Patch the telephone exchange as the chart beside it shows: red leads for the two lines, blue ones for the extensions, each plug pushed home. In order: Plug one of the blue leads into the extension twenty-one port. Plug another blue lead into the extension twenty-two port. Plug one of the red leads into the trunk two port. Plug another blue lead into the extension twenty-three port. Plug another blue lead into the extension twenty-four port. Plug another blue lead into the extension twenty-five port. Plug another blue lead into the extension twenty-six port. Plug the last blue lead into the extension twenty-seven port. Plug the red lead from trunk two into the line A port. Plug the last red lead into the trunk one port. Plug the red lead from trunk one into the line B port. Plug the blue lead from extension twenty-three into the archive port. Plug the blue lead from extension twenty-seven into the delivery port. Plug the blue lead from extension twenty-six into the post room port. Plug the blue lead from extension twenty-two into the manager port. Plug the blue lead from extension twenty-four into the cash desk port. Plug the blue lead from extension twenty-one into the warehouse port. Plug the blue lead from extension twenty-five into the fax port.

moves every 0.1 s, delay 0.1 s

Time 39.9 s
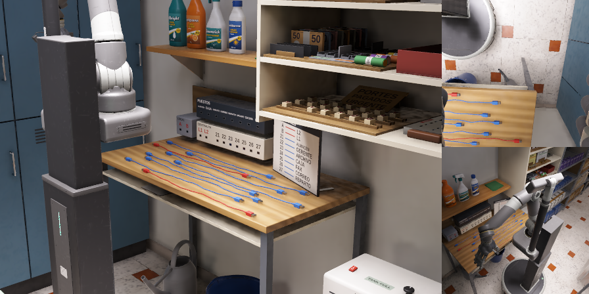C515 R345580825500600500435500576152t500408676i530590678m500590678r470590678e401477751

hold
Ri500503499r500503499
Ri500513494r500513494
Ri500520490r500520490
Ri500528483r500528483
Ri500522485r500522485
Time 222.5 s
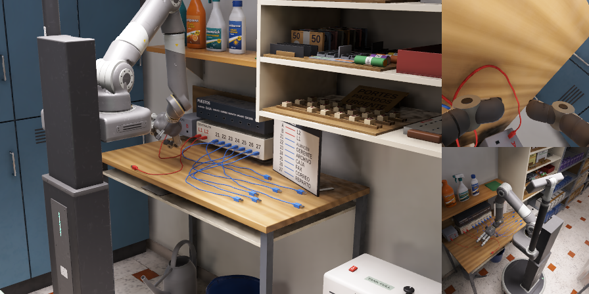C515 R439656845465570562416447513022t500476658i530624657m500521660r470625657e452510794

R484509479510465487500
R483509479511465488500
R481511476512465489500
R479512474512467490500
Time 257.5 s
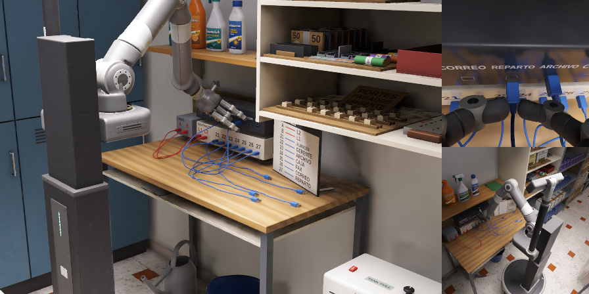C515 R508637854562570535556491418007t500482659i530599675m500512660r470599675e460503780

hold
hold
R504500502
R506500504
R508500506
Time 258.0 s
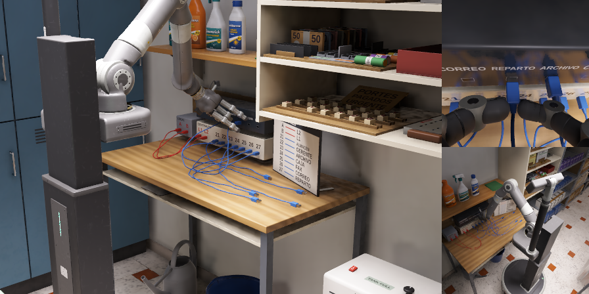C515 R509637854562571535556491418007t500482659i530599675m500512660r470599675e461503780

R510500507
R511500508
R510500507
hold
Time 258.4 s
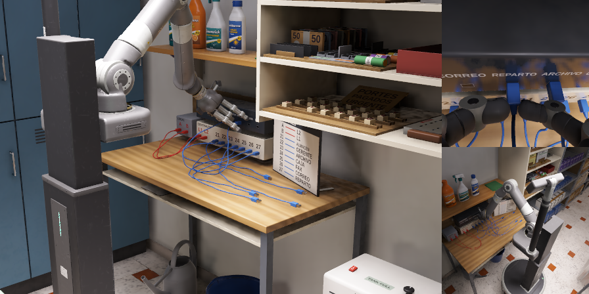C515 R510637856562571535556491418008t500482658i530599675m500513660r470599675e461504781

hold
R507499504t500510495i500499500m500484492r500499500
R504499502t500503499m500494498
R502499501t500499500i500501500m500501500r500501500
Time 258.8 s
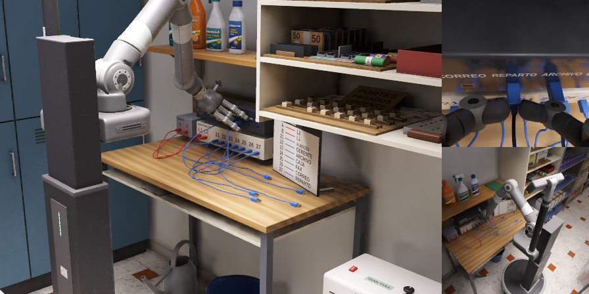C515 R510637856562571535556491418008t500482658i530599675m500513660r470599675e461504781

R501500500t500498500i500501500m500502500r500501500
R501500499t500496500m500504500
R498499498t500495500m500505500
R491492493t500493500i500512493m500507500r500512493
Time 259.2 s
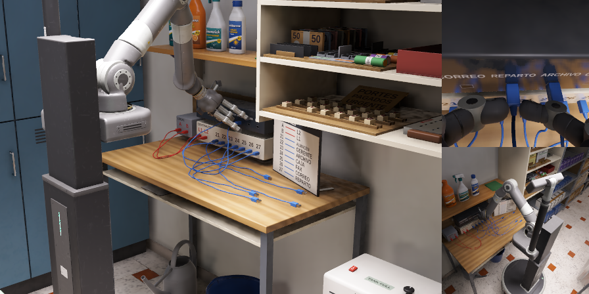C515 R510637856562570535556491418011t500480658i530600675m500515660r470600675e461504781

R484486486t500496500i500514491m500505500r500514491
R481483474500504500500t500499500i500513492r500513491
R482486464500509500500i500509493r500510493
R491498460499513500500i500511492r500512490
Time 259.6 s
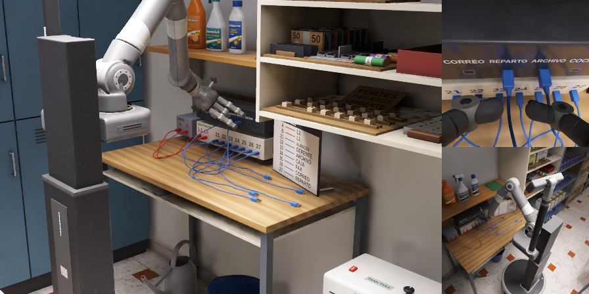C515 R504631849563570533554491416022t500475658i530612667m500521660r470611668e456497776

R502511459499517500500i500510492r500510492
R509518460499519500500e506509509
R511519461499520500500i500504497r500503497e509512511
R510519461499520499500r500501499e508513512
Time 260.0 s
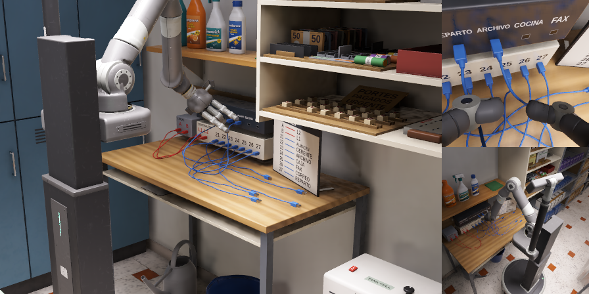C515 R504634831569571518534491406022t500476658i530623658m500521660r470624658e453496776

R509519462498520499500e508513512
R510519462498520500500i500501499
R511518462499519500500
R511517461499519500500i500502498
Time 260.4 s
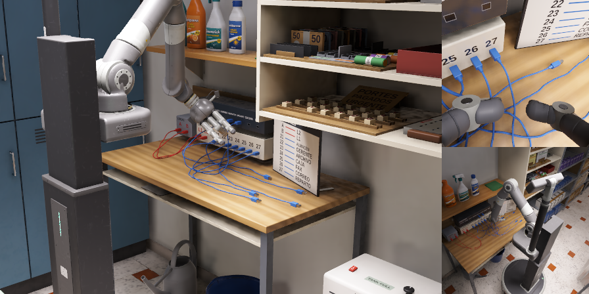C515 R509643812571570493501490401022t500476658i530623659m500521660r470625657e458503782

R510516462499519500500
R510515462499519500500
R510514462499519500500
R510513462499519500500i500503497e516512499
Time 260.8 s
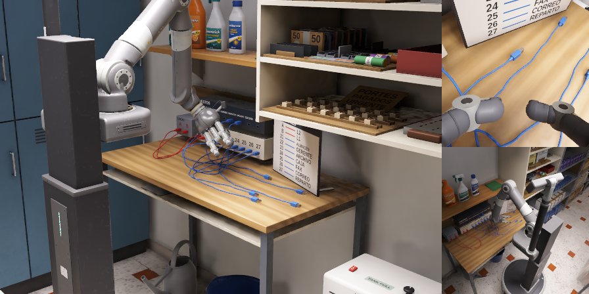C515 R513649796567570475476489404022t500476658i530623659m500521660r470625657e462507784

R510512462499519501500
R511511463499519501500
R511510462499519500500
R511509462499519500500
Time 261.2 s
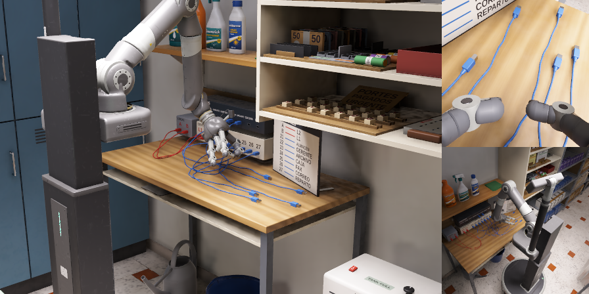C515 R517655779556570457449488415022t500476658i530622659m500521660r470625657e469512782

R511509462499519501500e520510488
R511509461500518501500e521510486
R511510460500518500500e520511485
R511511458499518500500
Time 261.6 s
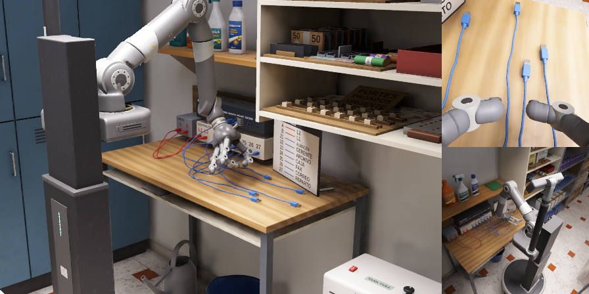C515 R523660759539570440425487435022t500476658i530622659m500521660r470625657e479517776

R512512456499517501500
R510513456500513501500
R507513458500508500500
R505511468500504500500
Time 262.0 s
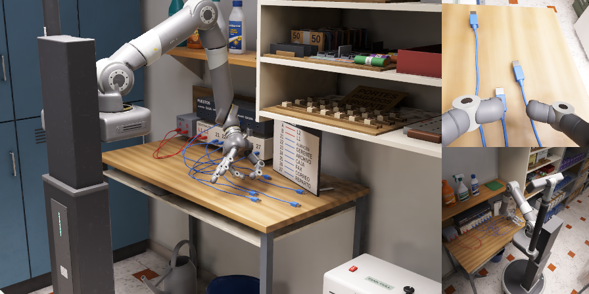C515 R527665742525570433413486453022t500476658i530622659m500521660r470625657e486522771

R503508479
R501504490
hold
hold
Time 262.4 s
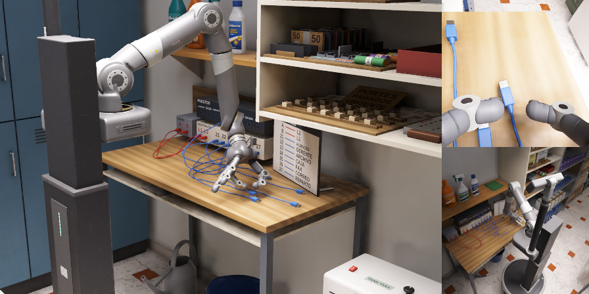C515 R528668732522570432411486456022t500476658i530622659m500521660r470625657e489525768

hold
R502506498500497500500
R503512495500495500500e505508500
R502514495500496500500e507512500
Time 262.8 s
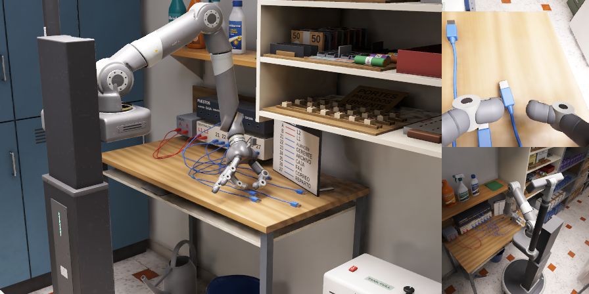C515 R529669732524570432412486455022t500476658i530622659m500521660r470625657e489525768

R502515498500497500500
R501513500
R500510500
hold
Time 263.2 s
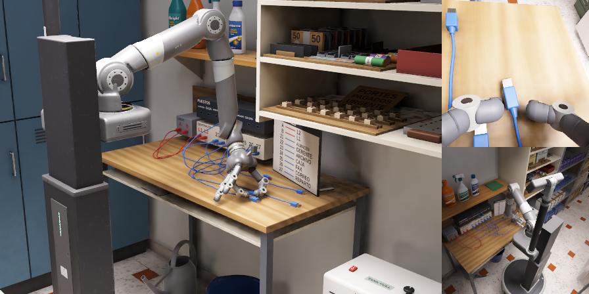C515 R530676731527570433414486451022t500476658i530622659m500521660r470625657e492532769

R499502500
hold
R500500500t500504500i500502498m500496500
Rt500505500m500495500
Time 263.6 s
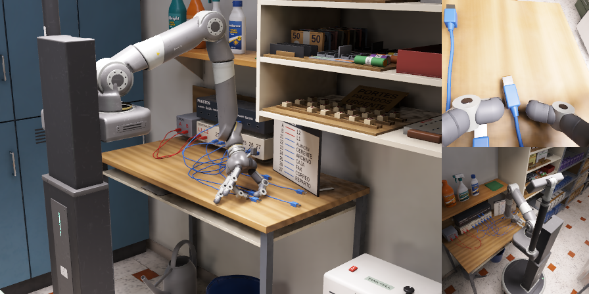C515 R529677730527570433414486451022t500476658i530622659m500521660r470625657e492532769

hold
Rt500504500i500503497m500495500
Rt500503500m500495500
Rt500503500m500495500
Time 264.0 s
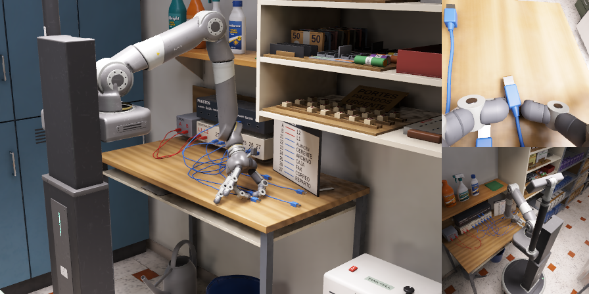C515 R529677730527570433414486451010t500481658i530621660m500515660r470625657e492532769

Rt500499500m500499500
Rt500502498i500502498m500496497r500497502
Ri500501499r500495505
Rt500504498i500500499m500495497r500494505
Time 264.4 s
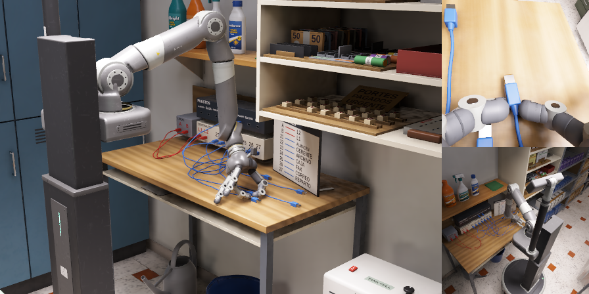C515 R529677730527570433414486451009t500482658i530620661m500513659r470622659e492532769

Ri500499500m500494498r500494505
Rt500504498r500495504
Rt500505498i500501499m500493497r500494504
R500499500i500502498m500492496r500494505
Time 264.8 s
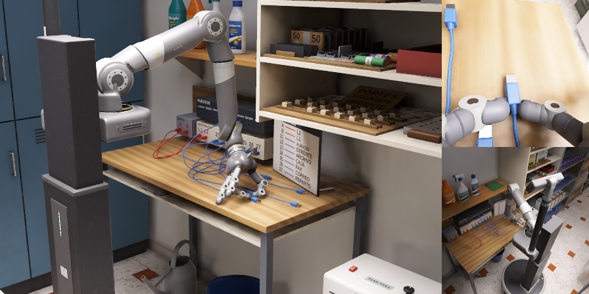C515 R529677730526570433414486451008t500482658i530614666m500513660r470618663e492532769

R499490502501499499500t500506497m500491495r500494505
R497479506501497499500t500507497i500503498m500490495r500494504
R492470515500494500500t500507496i500503498m500489494r500499501
R488467526500490500500t500508496i500502498m500488494
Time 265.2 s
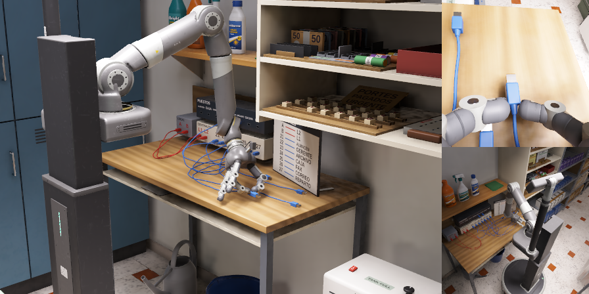C515 R529670732529570435416486448008t500482658i530612667m500513660r470611668e490527769

R485468534500486499500m500487493r500498501e473469509
R482471537499485499500t500509495i500499500r500499500e472472509
R481473539499484500500i500495503m500486492e471475509
R481474540500484500500i500493505m500485492r500496502e471475508
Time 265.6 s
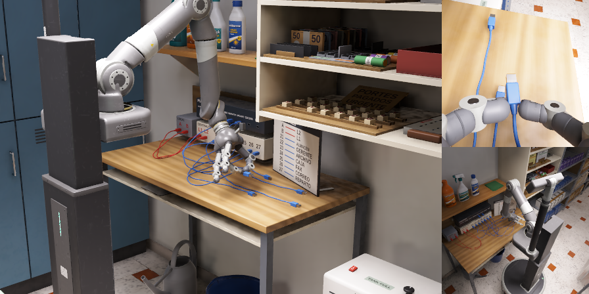C515 R522657748543570443429487431008t500482658i530613666m500513660r470610668e478513772

R481475541500484500500t500510494i500492505m500484491r500493504e471476506
R482476540500484500500t500511494i500494504r500492505e472478504
R482476540500483500500m500483490r500492504e472479501
R481476541500483500500t500512493i500496502r500493503e473480499
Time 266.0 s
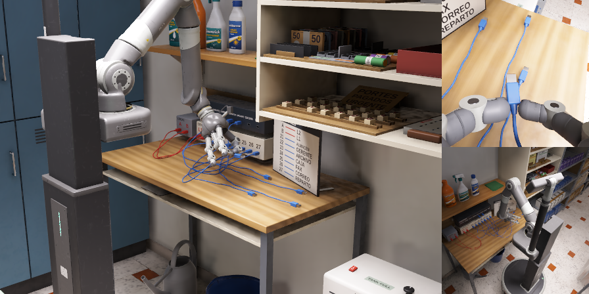C515 R513645766556570456449487415008t500482658i530604672m500513660r470604672e465502775

R481478541500483499500m500482489r500495503e474483498
R481479542500483499500m500481488r500496502e476485497
R481481542500483500500i500496502e478486497
R481483543501482500500
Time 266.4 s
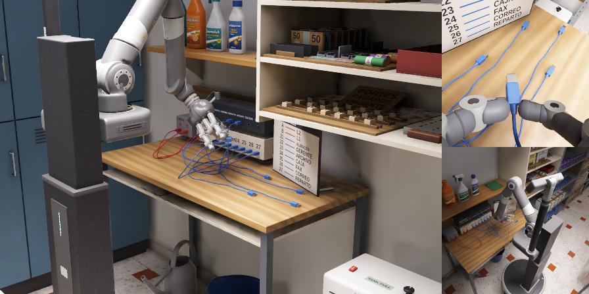C515 R505636785566570472473488405008t500482659i530601674m500513660r470598675e454494773

R480486543501482500500t500513492i500496502r500498501
R481489543501482500500
R481491544501482500500
R481493543500482500500i500498501
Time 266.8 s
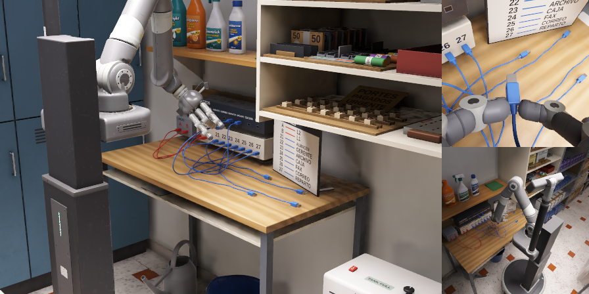C515 R496630804571570492500489401008t500482659i530597676m500513660r470595676e445490773

R481495543500482500500
R481498543501482500500e499501503
R481499543501482501500
R483499543501482501500
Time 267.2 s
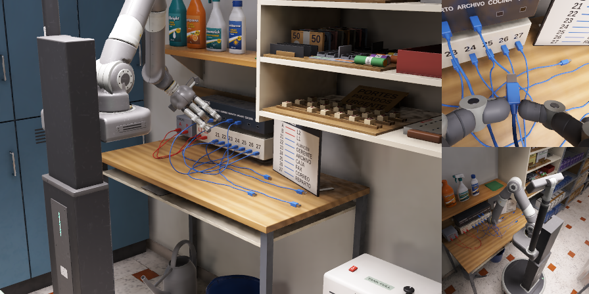C515 R487628824571570511527488404008t500482659i530596676m500513660r470595676e442490775

R487501546501482500500
R494504547501484500500
R508510545501488501500
R521513542501492501500
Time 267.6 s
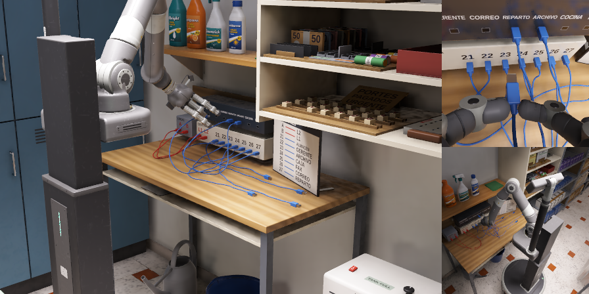C515 R484630847565570530551489415007t500482659i530596676m500513660r470595676e445495780

R528514534501495501500e524521513
R529513527e523520511
R525510519
R517507512501500500500
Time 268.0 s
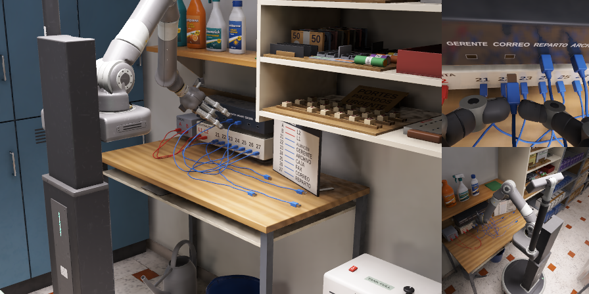C515 R494635859563571532555489417007t500482659i530595676m500513660r470595676e452501785

R509503506
hold
R501500499
hold
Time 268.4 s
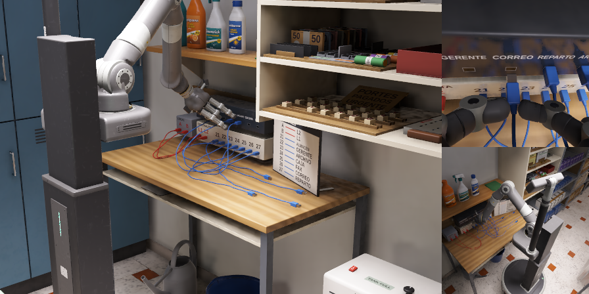C515 R497636862563570533555490417007t500482659i530596676m500513660r470595676e455504787

hold
hold
R500500499
hold
R500500499
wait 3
R502500502499500499500
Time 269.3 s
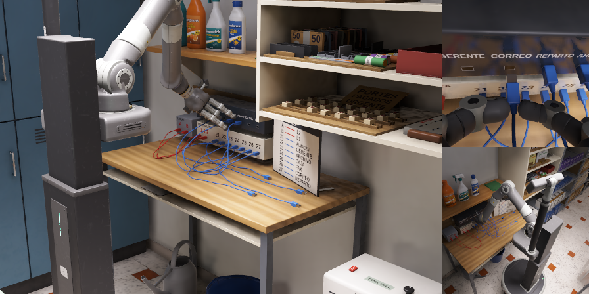C515 R497637862563570533555490417007t500482659i530595676m500513660r470595676e455504786

R504500505
R505500505
R504500503
R504500503
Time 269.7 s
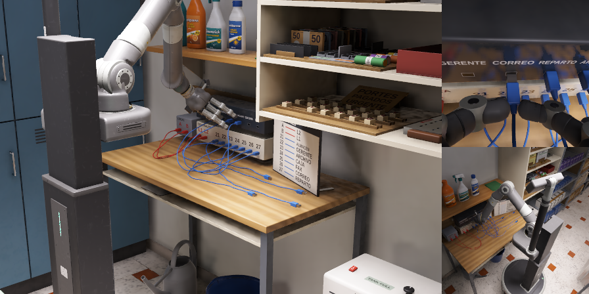C515 R499637863564570532554489417007t500482659i530595676m500513660r470595676e455505787

R505500504
hold
hold
hold
R505500504
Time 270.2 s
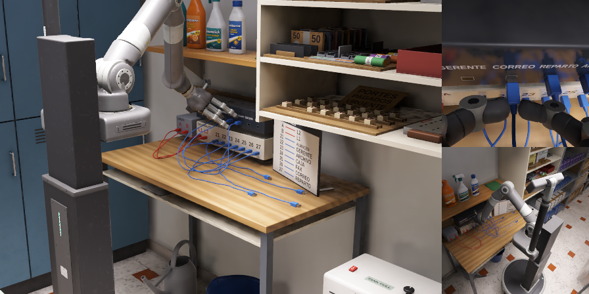C515 R500637864564570532555489417008t500482659i530595676m500513660r470595676e455506788

R507500505
R507500506
R509499506
R511499507
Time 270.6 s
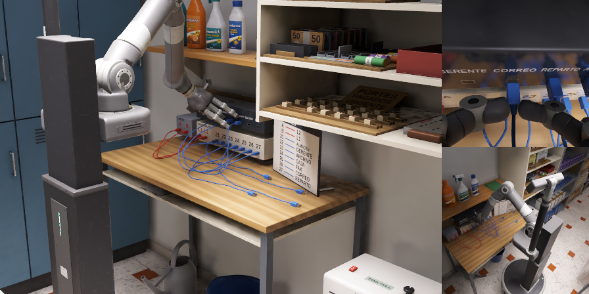C515 R500637865564570532555489417008t500482658i530595676m500513660r470595676e456506788

R512500508
R509500506
hold
hold
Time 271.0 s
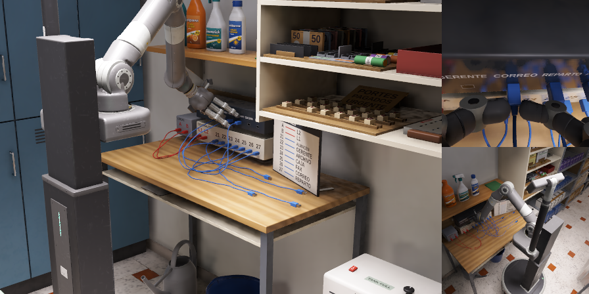C515 R501637866563570532555489417008t500483658i530596676m500514659r470595676e456507788

hold
R504500503494501494500
R501500501489501490500t500510495m500484492
R500500501490500491500t500503498m500494497
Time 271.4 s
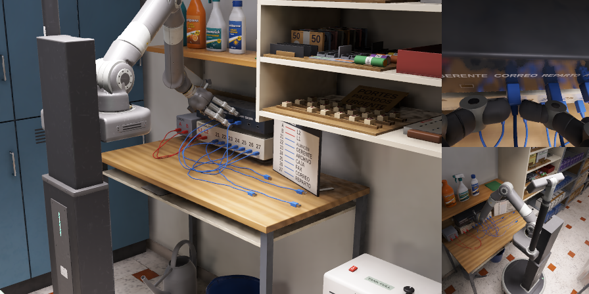C515 R501637866567568528554481418008t500483658i530595676m500514660r470595676e455507790

R501500501493500494500t500499500m500500499
R501500501495500496500t500498500m500502500
Rt500496500m500504500
R499499500t500495500m500505500
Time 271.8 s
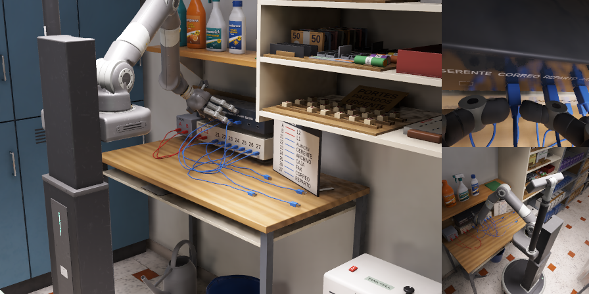C515 R502637866572565523552470420010t500481657i530596676m500515659r470592677e451510795

R497497498t500495500i500510495m500507500r500519490
R491491493i500518489m500504500r500530482
R485484485499501500500i500517490r500533478e493485489
R485479472500505500500i500516489r500532474
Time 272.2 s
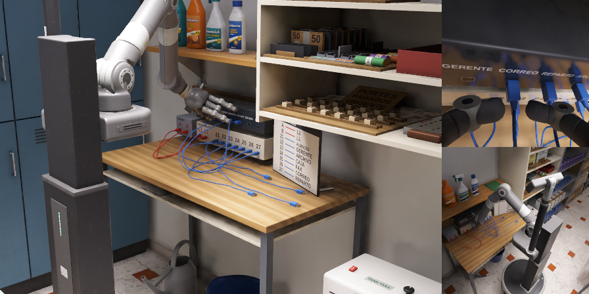C515 R499635864572565523552470420021t500477657i530607670m500521659r470610669e450508794

R490479463501509501500i500514490m500500501r500511490
R505486459501513502500i500510492r500503497
R519495458502517503500i500506495r500497503
R526501458503519504500
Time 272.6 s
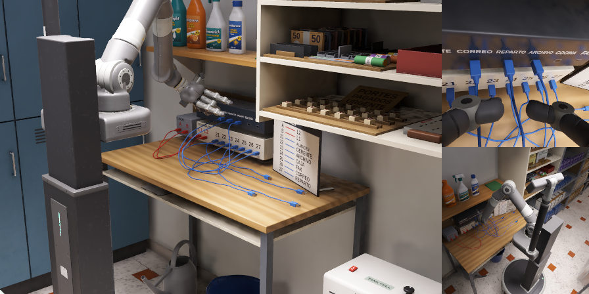C515 R499627846574567512537474411022t500476657i530623658m500521660r470625656e446498784

R528502459503519504500i500501499
R529502460503519503500e512498489
R528504460503519503500e514501490
R529508461503519503500e514503493
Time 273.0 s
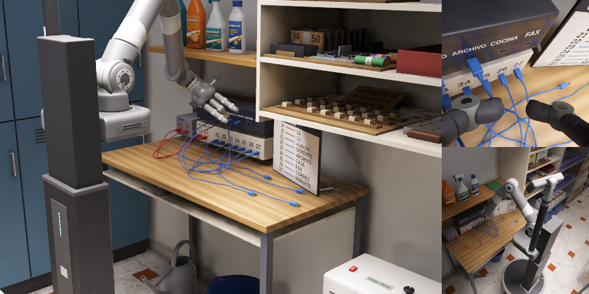C515 R512628827571570495512481403022t500476657i530624657m500521660r470625657e451497779

R528512463503519502500e516507497
R527520464503518502500
R528527466502518502500
R527533469502518502500
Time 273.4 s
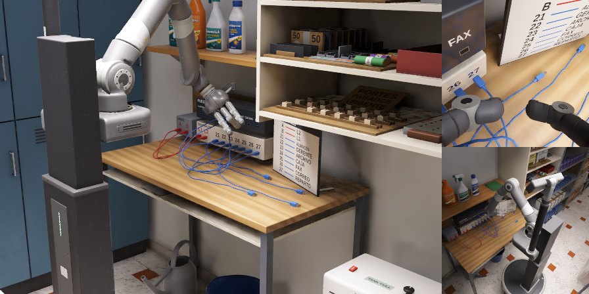C515 R525637811565573478484485402022t500476657i530624657m500521660r470625657e460502779

R524538473502516502500
R523540474502515501500
R523541477502513501500
R522540483501510501500
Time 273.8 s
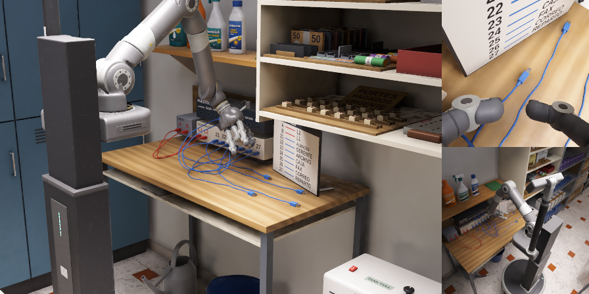C515 R535655800556575466462487408022t500476657i530624657m500521660r470625657e471515784

R520537488501507500500e523533505
R515529493
R511520496501501500500
R505509499
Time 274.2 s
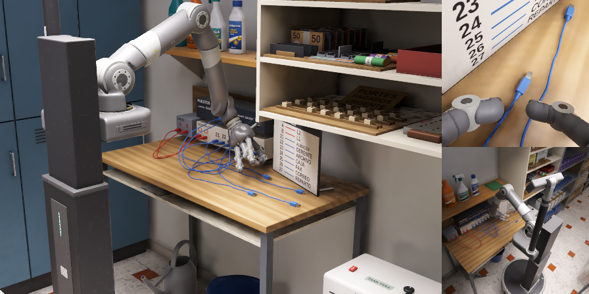C515 R542667796553576463456488411022t500476657i530624657m500521660r470625657e478526786

R501502501
hold
hold
R502501497499503499500
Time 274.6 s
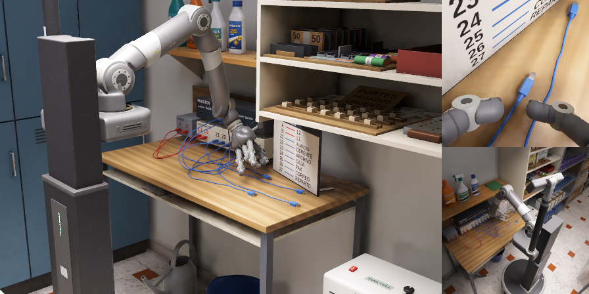C515 R542669796553576463456488411022t500476657i530624657m500521660r470625657e479528786

R504503494499508499500
R505505492499511498500
R506506490499513498500
R506506488498514498500
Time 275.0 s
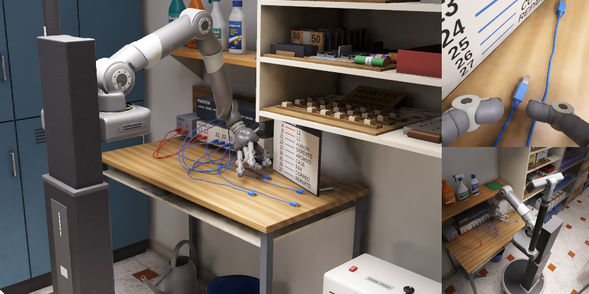C515 R544670793550574455444488418022t500476657i530624657m500521660r470625657e480531787

R506506489498514497500
R504509492498511498500
R503511495499507499500
R502511497
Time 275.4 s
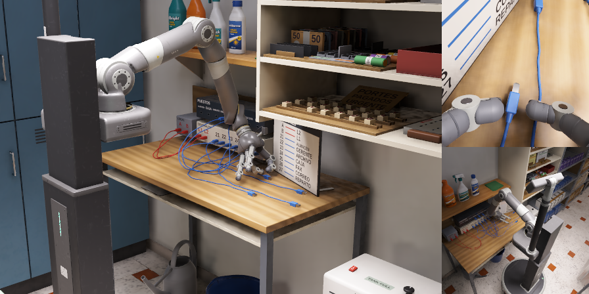C515 R546674788542572445429488431022t500476657i530624657m500521660r470625657e483540789

R501510499
R500506500
R500502500500500500500
hold
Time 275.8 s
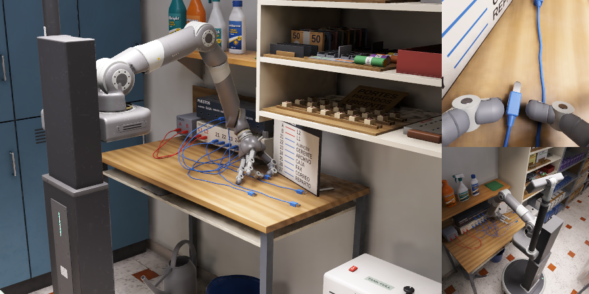C515 R547677788542572444429488431022t500476657i530624657m500521660r470625657e483543789

Rt500504501m500496500
Rt500505501m500495500
Rm500495500
Rt500504500m500495500
Rt500503500m500495500
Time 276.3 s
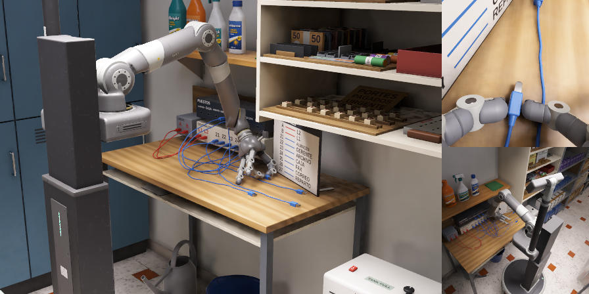C515 R547677788542572444429488431013t500480658i530624657m500517660r470625657e483542789

Rt500500499m500499500
Rt500504497i500497502m500490494r500498502
Rt500510493i500493506m500481487r500494505
Rt500512493i500493506m500480487r500490508
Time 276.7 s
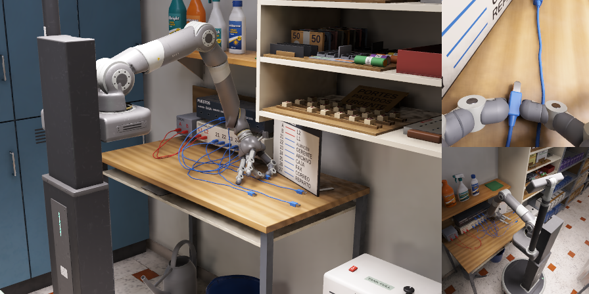C515 R547677788542572444429488431008t500482657i530621660m500513659r470624658e484543789

R500500500t500511494i500492506m500482489
Rt500512494i500492506m500480488
R501501500500500499500t500513493i500492506m500478486r500492506
Rt500514492i500492505m500477484
